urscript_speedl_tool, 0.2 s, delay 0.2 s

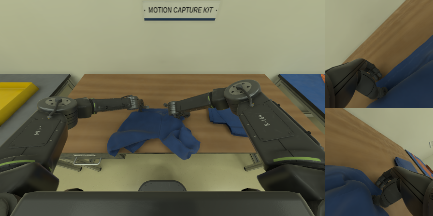R 130 620 417, 0 100 0, 77 0 64, 27, tips 13 19 105, 17 59 105, 3 59 105, -10 60 102, -24 61 92. L -149 621 482, 0 100 0, 0 0 -100, 27, tips 13 -19 105, 17 -59 105, 3 -59 105, -10 -60 102, -23 -61 91. Base. Head 0 52. Camera 1439, 0 79 62, 100 0 0

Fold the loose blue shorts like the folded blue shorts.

speedl(in_tool([-0.001, 0.003, 0.007, 0.00, 0.00, 0.00]), a=5) # right
rq_move(169) # right
set_thumb([0.000, 0.000, 0.000]) # right
set_index([0.000, 0.000, 0.000]) # right
set_middle([0.000, 0.000, 0.000]) # right
set_ring([0.000, 0.000, 0.000]) # right
set_little([0.000, 0.000, 0.000]) # right
speedl(in_tool([-0.002, 0.002, 0.011, 0.00, 0.00, 0.00]), a=5) # left
rq_move(168) # left
set_thumb([0.000, 0.000, 0.000]) # left
set_index([0.000, 0.000, 0.000]) # left
set_middle([0.000, 0.000, 0.000]) # left
set_ring([0.000, 0.000, 0.000]) # left
set_little([0.000, 0.000, 0.000]) # left
set_base([0.000, 0.000, 0.00])
set_head([0.00, 0.00])
